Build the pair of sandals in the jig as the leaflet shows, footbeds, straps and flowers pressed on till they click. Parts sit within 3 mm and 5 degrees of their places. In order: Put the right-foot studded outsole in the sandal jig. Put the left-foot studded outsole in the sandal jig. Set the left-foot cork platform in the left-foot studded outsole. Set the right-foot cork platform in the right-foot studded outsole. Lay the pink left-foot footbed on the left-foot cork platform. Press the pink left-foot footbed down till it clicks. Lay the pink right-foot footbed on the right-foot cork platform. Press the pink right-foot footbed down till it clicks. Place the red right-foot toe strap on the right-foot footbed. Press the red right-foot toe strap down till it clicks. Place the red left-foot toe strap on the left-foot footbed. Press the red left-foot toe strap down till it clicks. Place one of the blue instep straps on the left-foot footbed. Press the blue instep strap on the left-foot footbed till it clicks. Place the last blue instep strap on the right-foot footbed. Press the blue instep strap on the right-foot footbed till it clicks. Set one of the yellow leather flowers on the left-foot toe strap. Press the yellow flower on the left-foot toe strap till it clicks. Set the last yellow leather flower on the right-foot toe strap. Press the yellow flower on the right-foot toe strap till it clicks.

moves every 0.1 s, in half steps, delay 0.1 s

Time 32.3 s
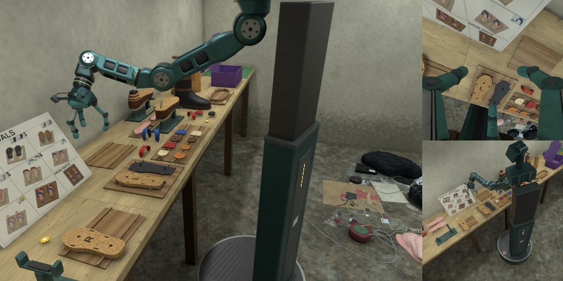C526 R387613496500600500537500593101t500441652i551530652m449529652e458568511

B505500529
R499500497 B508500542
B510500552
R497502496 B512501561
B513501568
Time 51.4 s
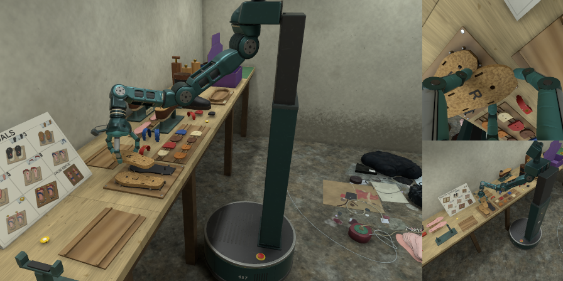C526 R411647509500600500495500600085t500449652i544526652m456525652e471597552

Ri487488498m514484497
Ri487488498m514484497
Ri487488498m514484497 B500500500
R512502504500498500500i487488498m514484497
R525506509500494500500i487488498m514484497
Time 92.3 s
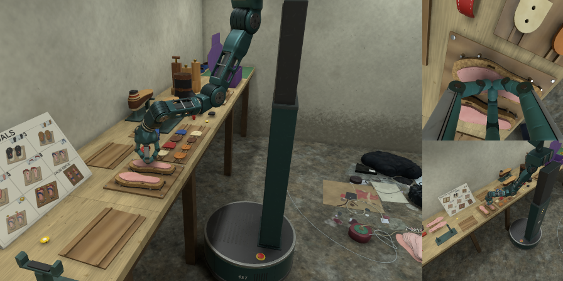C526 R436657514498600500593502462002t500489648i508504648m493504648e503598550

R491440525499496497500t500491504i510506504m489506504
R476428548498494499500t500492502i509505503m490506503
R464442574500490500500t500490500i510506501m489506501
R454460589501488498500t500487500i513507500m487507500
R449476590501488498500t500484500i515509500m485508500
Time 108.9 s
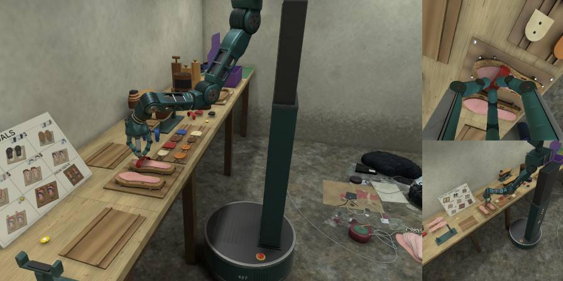C526 R427650515500600500594500466014t500486651i514508651m486508651e497594549

R503508499t500510495
R502514501t500506498
R502518501t500493504i507504504m494504504
R502522501i507504505m493504505
R504526502
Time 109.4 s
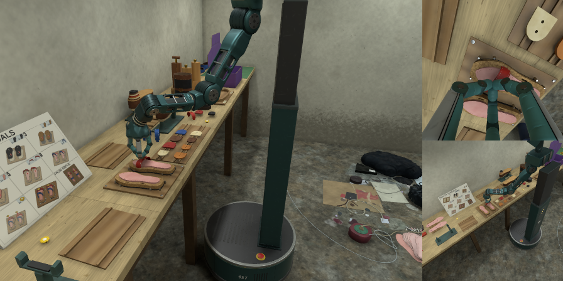C526 R428652515499600500594501466001t500489650i507504648m493504648e497594549

R505534503t500497501i508504506m492505506
R505536503i509505506m490506506
R505536503i510506507m489506507
Ri512507508m488507508
Ri513508508m486508508
Ri514508509m485509509
R505524503i516509509m483510509
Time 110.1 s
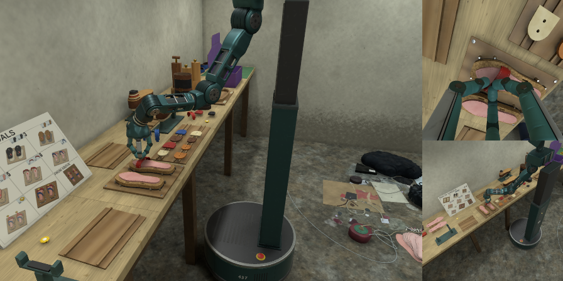C526 R428652515498600499594501466004t500485652i507504648m493504648e497594549

R505502503i517510510m482511510
R509478514502506496500i519511509m481511509
R514460533501514498500i516509506m484509506
R519446561501526498500t500495500i504502499m493504500
R530448591501540498500t500490500i500500496m499500496
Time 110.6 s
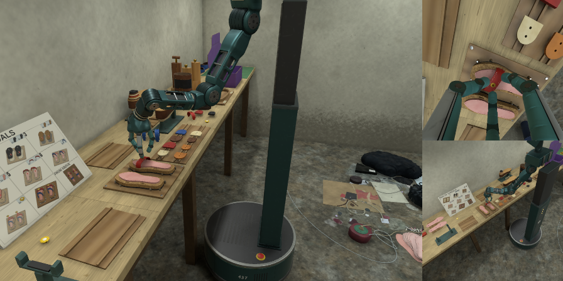C526 R430646520500600500591500459032t500484652i525514658m475515658e498596551

R534458609504548497500t500485500i503502495m498501495
R534466614504550497500t500483500i508505497m493504496
R534470614504550497500t500483500i513507498m488507498
R536472618505550498500t500483500i515509500m485508500
R538474618506550501500t500483500i516509500m484509500
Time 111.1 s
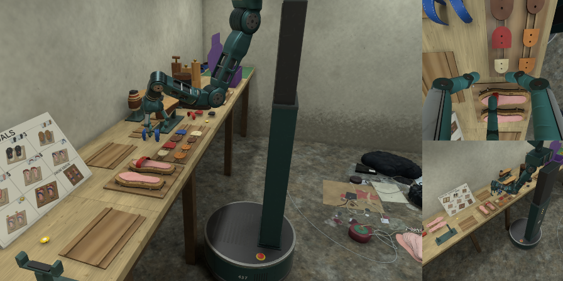C526 R439635550501600501564500423060t500461652i533519652m467519652e504602562

R538476618506546506500t500486500i513508500m487507500
R538478618508542511500
R538480618512538516500
R539482617512538516500
R537482616514540512500
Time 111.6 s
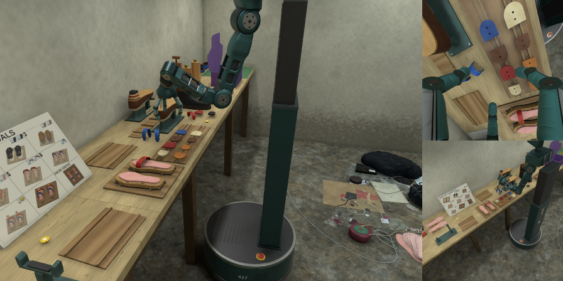C526 R449629582493599508528510404094t500445653i548528652m452528652e512607573

R536484618513544509500
R536486618512544507500
R535486619513546505500
R535486619512548504500
R535488619509548505500
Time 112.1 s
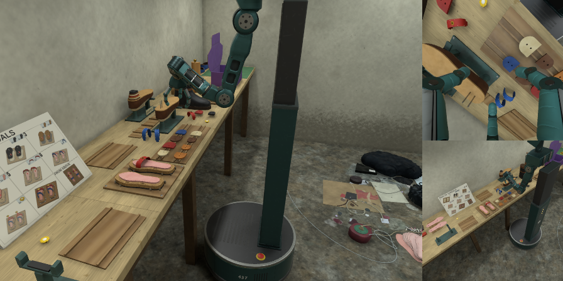C526 R459624615492597522486520403094t500444653i548528652m452528652e517608580

R535490619509550505500
R537492620507550504500
R536494622504550505500
R535500619503550506500
R533506616502550508500
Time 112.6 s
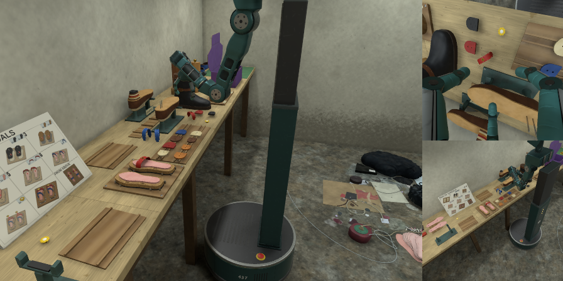C526 R470622647499596528443522421094t500444653i548528652m452528652e511606591

R529516598499546506500
R518530567494536503500
R510552537487528502500
R503578515482526499500
R501582503482522495500
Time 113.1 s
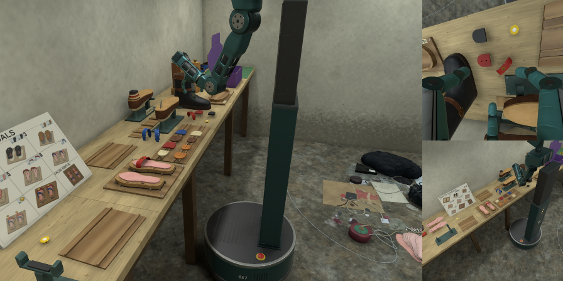C526 R476632666505598520418515445094t500444653i548528652m452528652e506601605

R500562500487516495500
R499536502492508498500
R499514502
R501502498500500500500
hold
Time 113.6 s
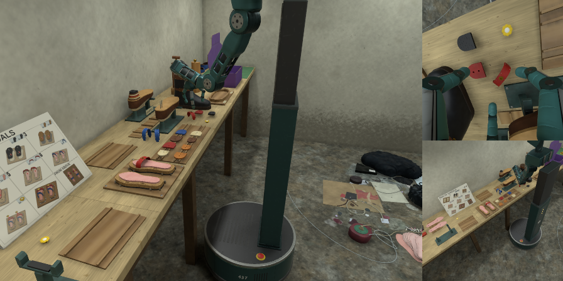C526 R476644666509599511413513453094t500444653i548528652m452528652e504599609

hold
R498516504498502499500
R499532506496506498500
R501546507495506497500
R499556506495506497500
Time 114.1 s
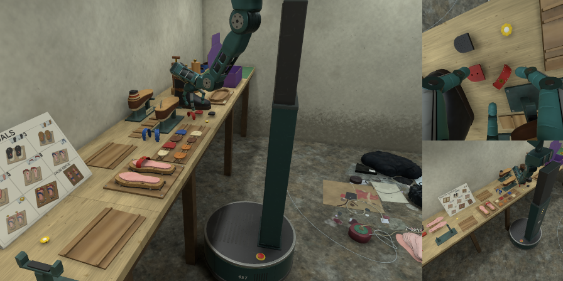C526 R476649667511599508412513455094t500444653i548528652m452528652e503598610

R498548504496504498500
R500532500
R500518500500500500500
R500512500
R500506500
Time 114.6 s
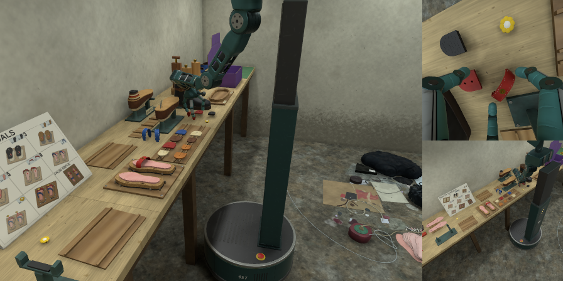C526 R476659667512599506411514457094t500444653i548528652m452528652e501596612

hold
hold
hold
R500502500
R500506500
R500510500
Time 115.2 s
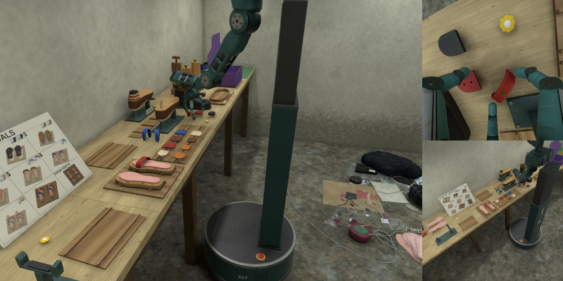C526 R476660667512599506411514457094t500444653i548528652m452528652e501596612

R500512500
R500508500
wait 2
Rt500503500i498499500m502499500
Rt500509500i493496500m507496500
Rt500512500i490494500m510494500
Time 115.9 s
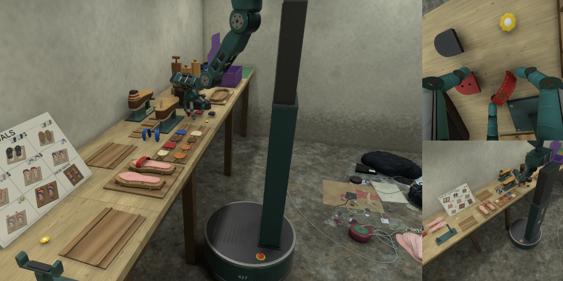C526 R476662667512599506411514457094t500445653i548528652m452528652e501595613

Rt500512500i490494500m510494500
Rt500511500i490494500m510494500
Rt500500499i497498500m503498500
Rt500501499i492495498m508495498
Rt500505498i485491496m515491496
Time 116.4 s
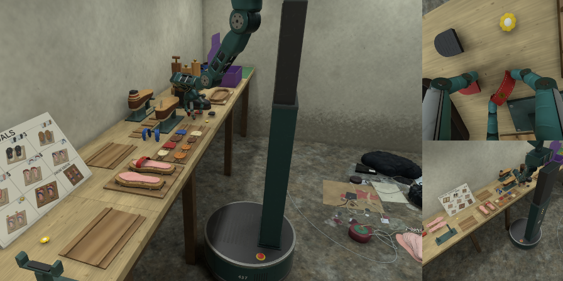C526 R476661667512599506411514457072t500461652i541524653m459523653e501595612

Rt500510498i482490496m518490496
Ri483490496m517490496
Rt500503499
hold
hold
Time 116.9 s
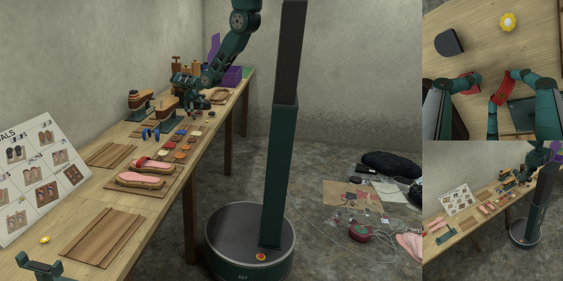C526 R476662667512599506411514457066t500468650i540523652m460523652e501595612

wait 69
R501476498
R505452496500496500500
R521434482497486501500
R541426463496476500500
R555432441495464502500
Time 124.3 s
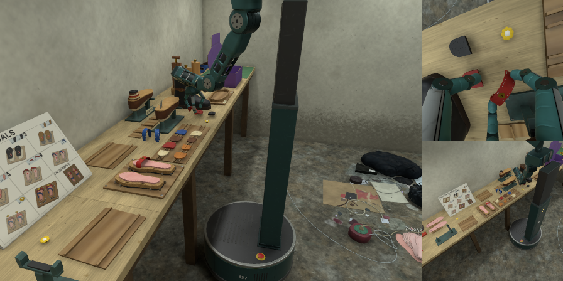C526 R479650665511599506414513450066t500468650i540523652m460523652e504598609

R558444422493452501500
R553458410493442501500
R540468401492438502500
R520478395490436501500
R499488393492436502500
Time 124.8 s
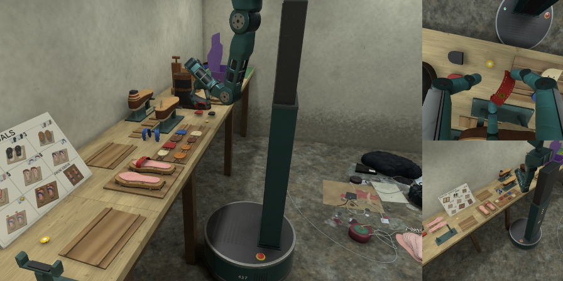C526 R491637641507600504449507414066t500468650i540523652m460523652e524609590

R477498392494438503500
R462504390494442503500
R450512391494446503500
R443518396494452503500
R442524401495462504500
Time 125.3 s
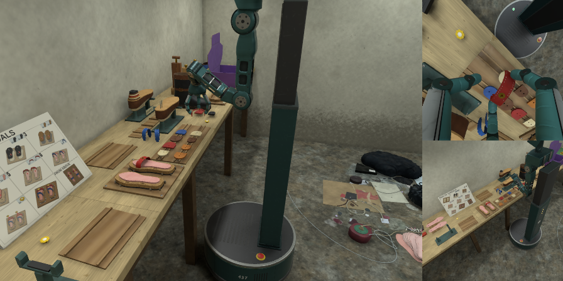C526 R483638612503600502502502400066t500468650i540523652m460523652e538611579

R448528406495470504500
R466528425496482503500
R481522447496492503500
R490514472
hold
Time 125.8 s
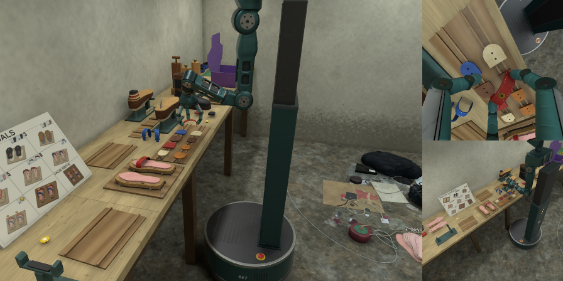C526 R473644592500600500521500402066t500468650i540523652m460523652e538611580

hold
hold
hold
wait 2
B500500497
B500500488
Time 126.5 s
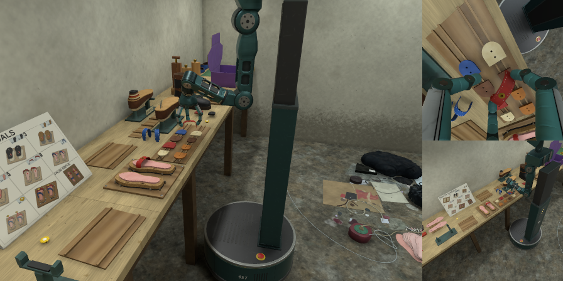C526 R473645591500600500521500402066t500468650i540523652m460523652e538611580

B500500476
B500500464
B500500454
R501500503 B500500445
B500500437
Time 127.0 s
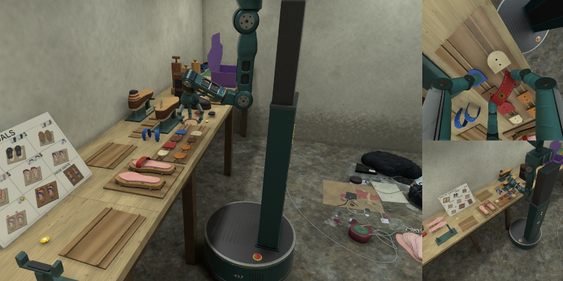C526 R475645600500600500511500401066t500468650i540523652m460523652e539611582

B500500431
B500500427
B500500425
B500500424
B500500424
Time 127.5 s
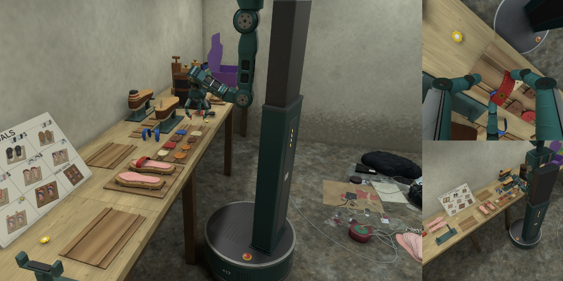C526 R485645621500600500484500401066t500468650i540523652m460523652e541611586

B500500427
B500500432
B500500439
B500500447
B500500456
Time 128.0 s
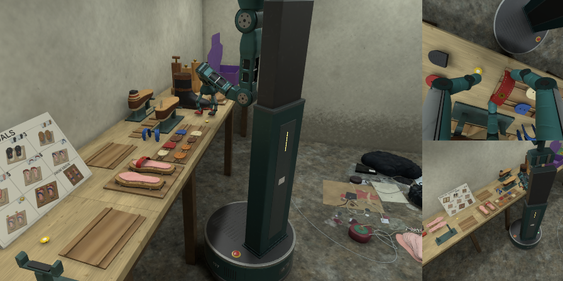C526 R499645638500600500459500409066t500468650i540523652m460523652e545611590

B500500467
B500500478
R498500499 B500500490
hold
hold
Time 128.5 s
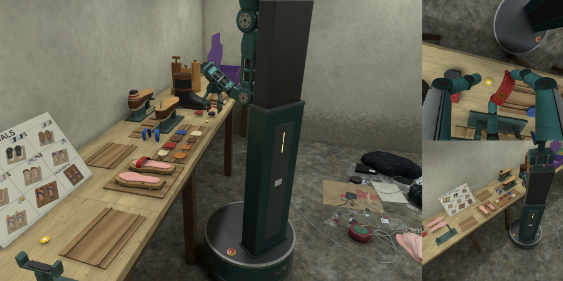C526 R507645644500600500449500414066t500468650i540523652m460523652e546611591

hold
hold
hold
hold
B496500499
B488500499
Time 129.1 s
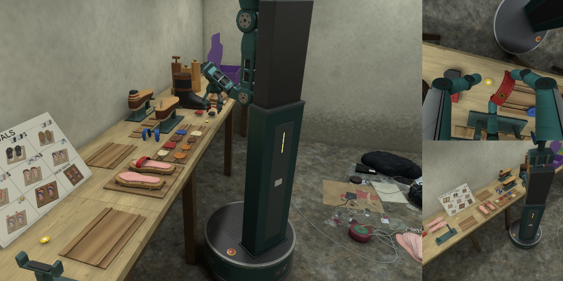C526 R507645644500600500449500414066t500468650i540523652m460523652e546611591

B479500500
B471500500
B463500500
B455500500
B449500500
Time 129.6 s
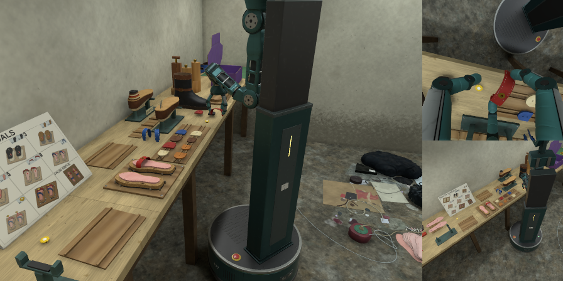C526 R514645634500600500449500414066t500468650i540523652m460523652e553611581

B444500500
B439500499
B435500499
B433500500
B431500500
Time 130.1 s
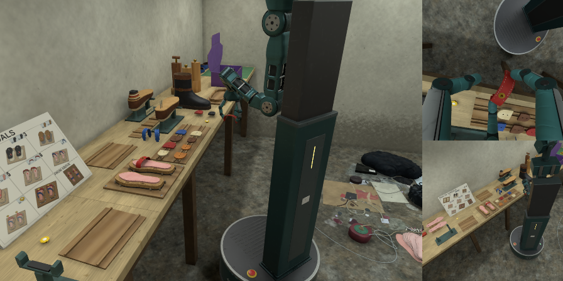C526 R532645607500600500448500414066t500468650i540523652m460523652e571611554

B431500500
B432500500
B435500500
B438500499
B443500499
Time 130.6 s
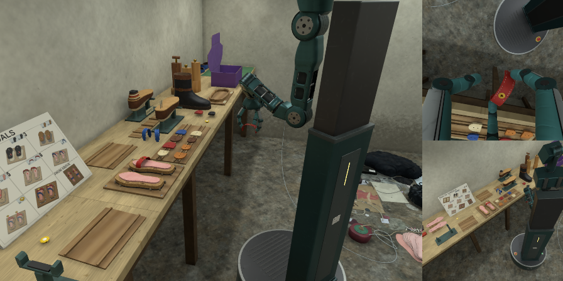C526 R553645576500600500448500414066t500468650i540523652m460523652e592611523

B448500500
B454500500
B461500500
B469500500
B477500500
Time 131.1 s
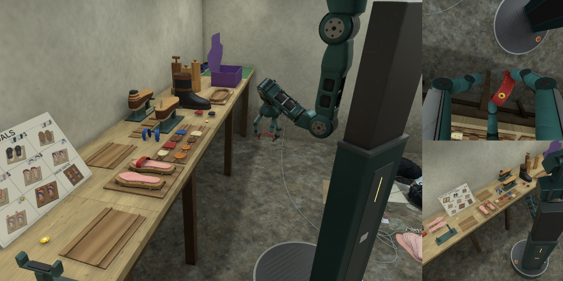C526 R568644553500600500448500414066t500468650i540523652m460523652e608611500

B486500500
hold
hold
hold
hold
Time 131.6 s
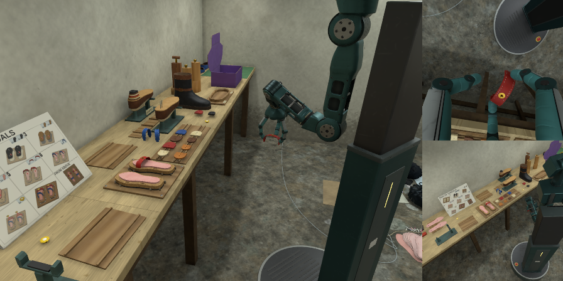C526 R572644548500600500448500414066t500468650i540523652m460523652e611611495

hold
hold
hold
B501500501
B507500507
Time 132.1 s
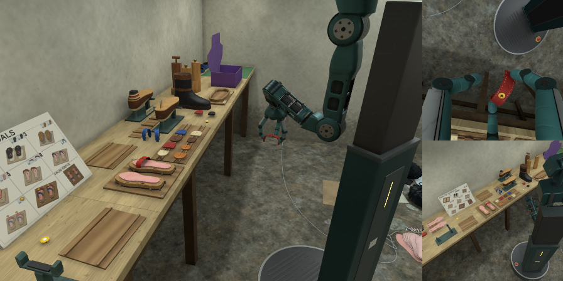C526 R572644548500600500448500414066t500468650i540523652m460523652e611611495

B519500518
B533501532
B545502544
R492504507 B553502551
B559503555
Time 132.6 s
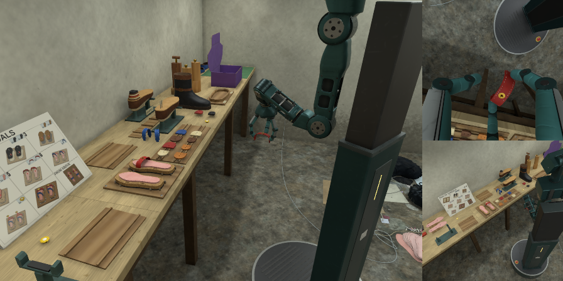C526 R559644553499600500456500410066t500468650i540523652m460523652e602611504

B561503558
B559503557
B555503552
B547502545
B537502534
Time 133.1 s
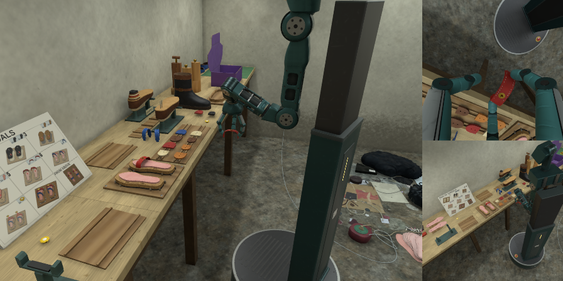C526 R522645563500600500477500403066t500468650i540523652m460523652e576611524

B525501523
B511501510
hold
R508496498 B500501500
B502501502
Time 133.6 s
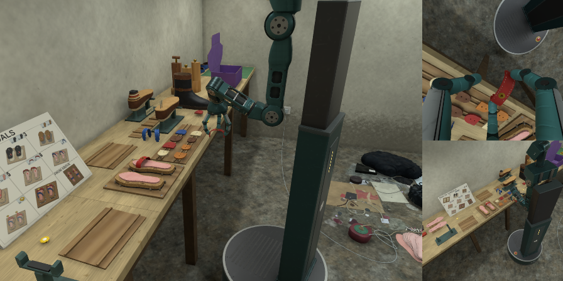C526 R509645565500600500484500401066t500468650i540523652m460523652e566611530

B503501503
B503501504
B504501504
B505501504
B506501505
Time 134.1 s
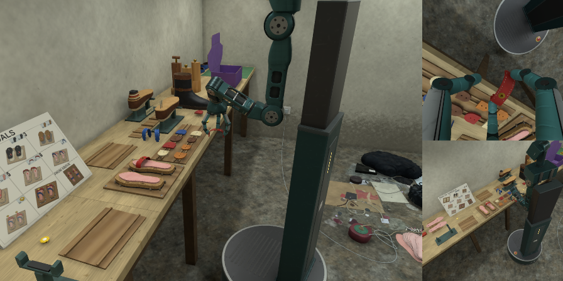C526 R508645565500600500485500401066t500468650i540523652m460523652e565611531

B506501505
B507501506
B507501506
B508501506
B508501507
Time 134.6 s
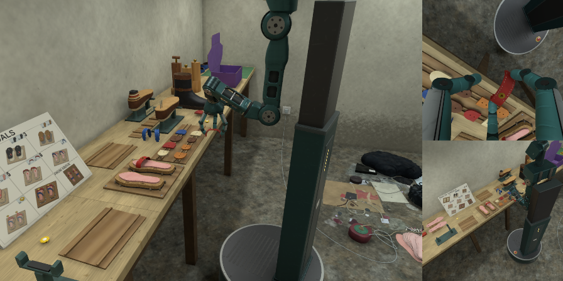C526 R504645565500600500487500401066t500468650i540523652m460523652e562611532

B509501508
B509501508
B510501508
B510501508
B510501508
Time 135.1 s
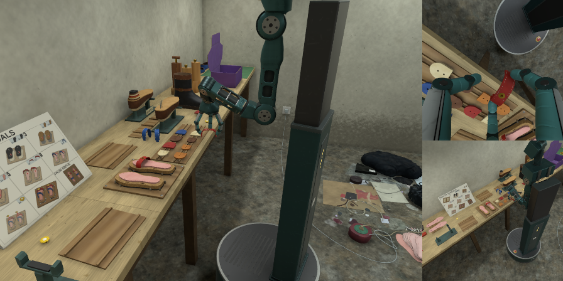C526 R498644565500600500491500400066t500468650i540523652m460523652e557611534

B510501509
B510501509
B511501509
B511501509
B511501509
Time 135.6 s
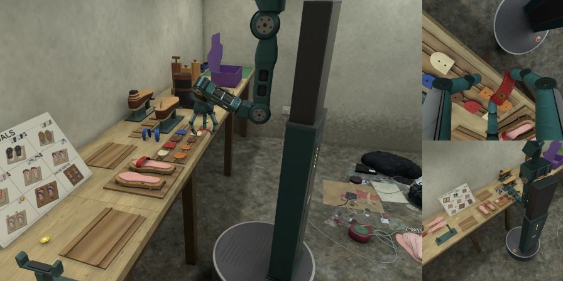C526 R492644565500600500495500400066t500468650i540523652m460523652e552611537

B510501509
B510501509
B510501508
B510500508
B510500508
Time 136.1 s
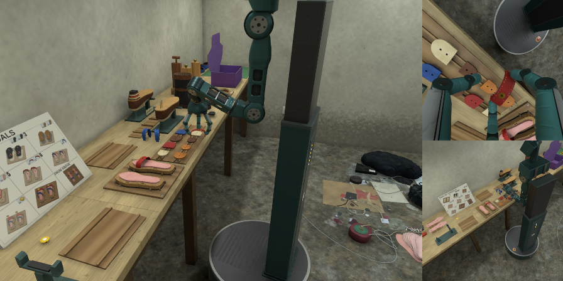C526 R485644565500600500499500400066t500468650i540523652m460523652e546611538

B509500508
B509500508
B509500508
B508500507
B507500507
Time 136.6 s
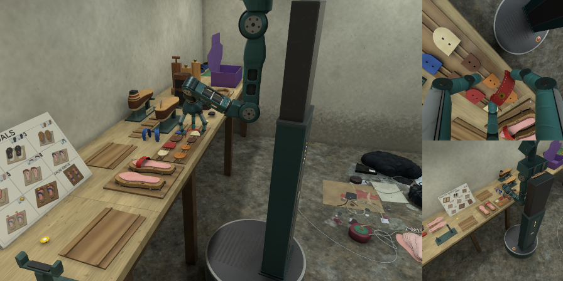C526 R479644564500600500502500400066t500468650i540523652m460523652e541611540

B507500507
B506500507
B505500506
B505500506
B505500505
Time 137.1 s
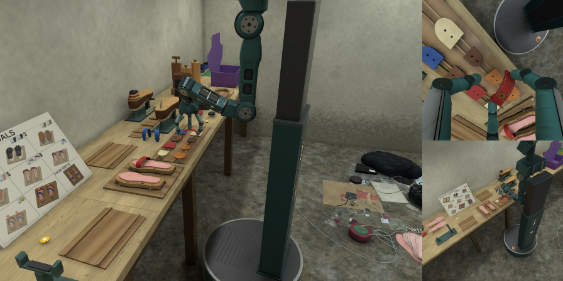C526 R475645564500600500504500400066t500468650i540523652m460523652e537611541

B504500504
B503500503
R500500500 B502500503
hold
hold
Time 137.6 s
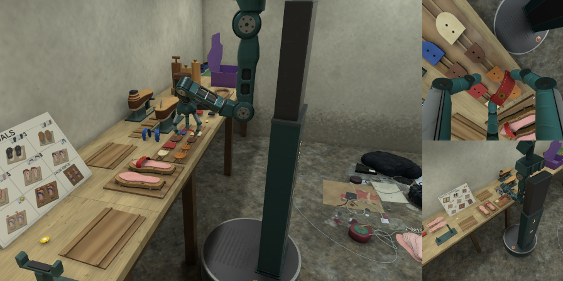C526 R473645564500600500505500400066t500468650i540523652m460523652e535611542

hold
B500500500
hold
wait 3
R483500477500498500500
R463500450500492500500
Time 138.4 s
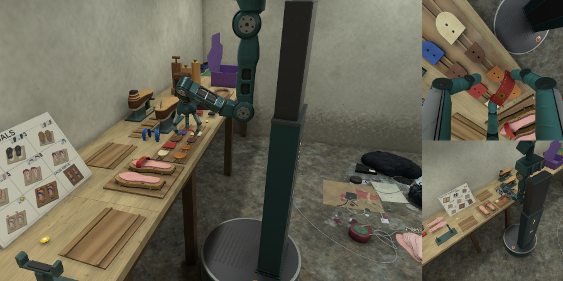C526 R473645564500600500505500400066t500468650i540523652m460523652e535611542

R444500427501482503500
R431498408501472503500
R425498398501462503500
R425496398500454504500
R425496398502448505500
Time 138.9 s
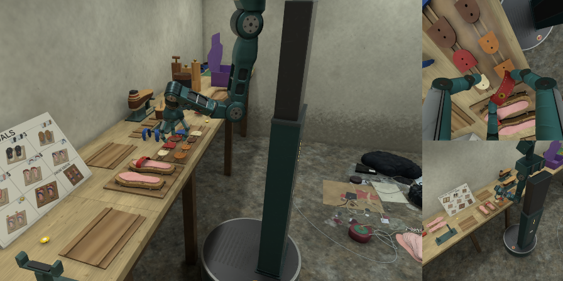C526 R457644543498600501526501403066t500468650i540523652m460523652e523610539

R425496398502444505500
R425498398503440506500
R425500398502438508500
R424502397503434506500
R425506400505434507500
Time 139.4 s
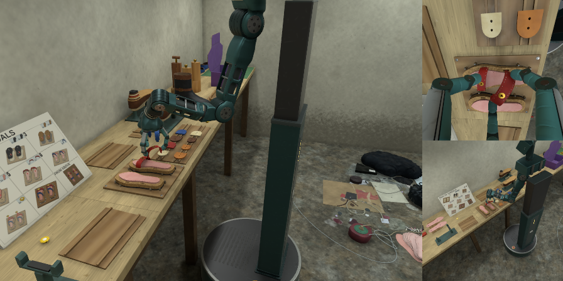C526 R437644515493600502572507430066t500468650i540523652m460523652e510606530

R429514405507436508500
R435522415506442506500
R452528438504460505500
R470530463501478503500
R487518486499490502500
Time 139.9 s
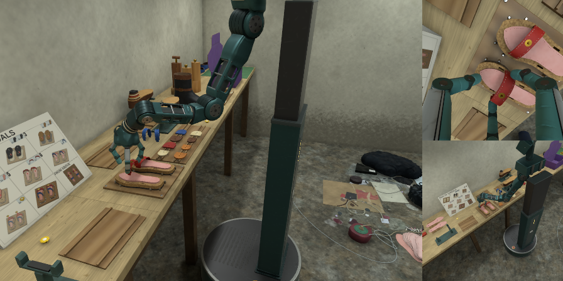C526 R419648491488599504596513477066t500468650i540523652m460523652e499600520

R496504498
R499500502
hold
hold
hold
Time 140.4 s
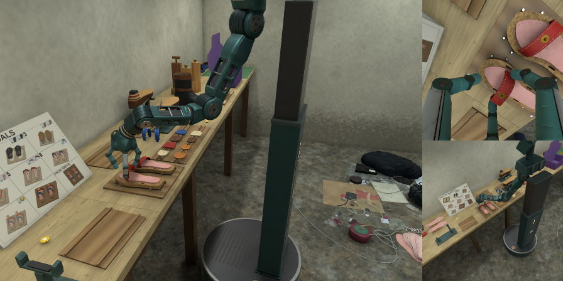C526 R418651488487599503597514481066t500468650i540523652m460523652e498599519

hold
hold
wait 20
R501504503
R500508504
R500512504502498501500
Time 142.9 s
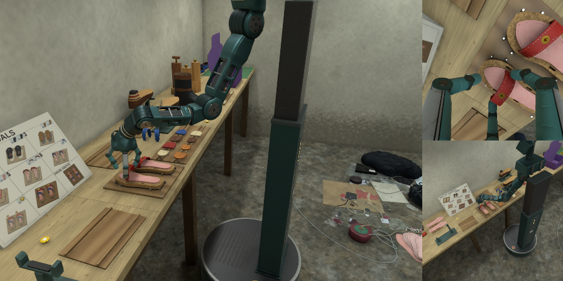C526 R418651489487599503597513481066t500468650i540523652m460523652e498599519

R500510504
R501510503
R501512503
R500512500
R500510500
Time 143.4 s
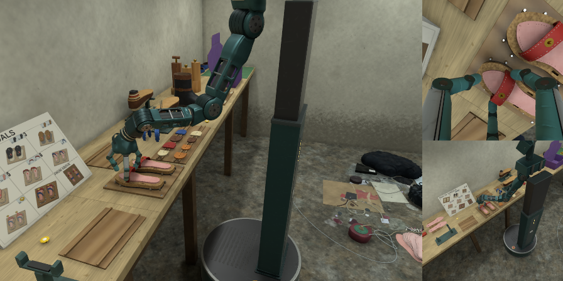C526 R418655490486599503597514482066t500468650i540523652m460523652e499600520

R500510500
R500510500
hold
hold
hold
